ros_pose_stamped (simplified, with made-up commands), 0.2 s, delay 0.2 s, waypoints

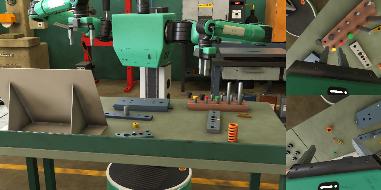R 483 -131 307, 0 0 -100, 0 100 0, 110. L 328 436 170, 1 -1 -100, 61 79 0, 26. Base. Camera 1781 804 474, -87 -41 -27, -42 91 -2
right_pose: {position: {x: 0.4830, y: -0.1313, z: 0.3070}, orientation: {x: -0.001, y: -1.000, z: 0.000, w: 0.001}}
right_gripper: {position: 0.1100}
left_pose: {position: {x: 0.3278, y: 0.4356, z: 0.1701}, orientation: {x: 0.322, y: 0.947, z: -0.003, w: 0.006}}
left_gripper: {position: 0.0255}
base: {forward: 0.0000, left: 0.0000, turn_left: 0.000}

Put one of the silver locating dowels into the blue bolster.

right_pose: {position: {x: 0.4833, y: -0.1318, z: 0.3073}, orientation: {x: 0.000, y: -1.000, z: 0.000, w: 0.001}}
left_pose: {position: {x: 0.3109, y: 0.4718, z: 0.1201}, orientation: {x: 0.371, y: 0.928, z: 0.001, w: 0.002}}
base: {forward: 0.0002, left: -0.0003, turn_left: -0.001}
